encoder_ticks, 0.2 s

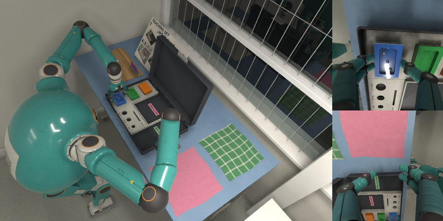R joints 105 103 -63 127 110 -92 -129, 385 -319 176, 1 0 -100, -100 0 -1, 50, tips 0 -34 145, 12 33 147, -12 33 147. L joints 112 72 -89 135 -90 75 87, 370 162 42, 1 0 -100, 100 -1 1, 53, tips 0 35 145, 12 -35 146, -12 -35 147. Torso joints 396. Base. Camera 42 -706 1129, 38 47 -80, 83 -55 7
3241,3217,1333,3488,3305,997,581,50,0,-34,145,12,33,147,-12,33,147,3325,2869,1041,3580,1020,2902,3033,53,0,35,145,12,-35,146,-12,-35,147,396,0,0,2048

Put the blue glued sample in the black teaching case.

3241,3217,1333,3488,3304,997,581,50,0,-35,145,12,33,147,-12,33,147,3319,2866,1038,3579,1010,2899,3034,38,0,20,143,12,-23,145,-12,-23,145,396,0,0,2048
